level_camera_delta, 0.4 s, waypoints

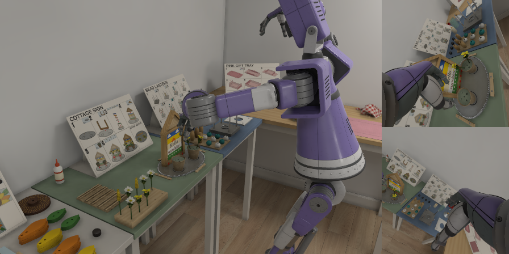R 402 211 1676, 0 100 0, -86 0 52, 96, tips 15 -12 123, 21 106 124, 4 106 125, -13 107 122. L -29 617 1365, -31 95 -6, 19 0 -98, 43, tips 15 -18 125, 23 -76 126, 6 -76 125, -10 -40 66. Base. Camera 799, 0 39 92, 100 0 0

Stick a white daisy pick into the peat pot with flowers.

R500500500500500500500 L421521379505460492501t500501500m501501500r500501499
